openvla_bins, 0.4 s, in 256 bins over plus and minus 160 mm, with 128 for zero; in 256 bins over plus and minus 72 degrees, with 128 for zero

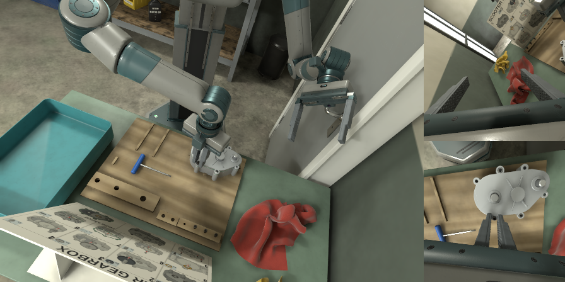R -41 64 802, -18 58 79, 81 54 -21, 15. L 282 -10 686, -34 90 -28, -68 -3 73, 128. Base. Camera 757, 18 -58 -79

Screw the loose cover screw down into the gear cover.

127 128 128 114 175 193 0 128 128 128 128 128 128 255 128 128 128
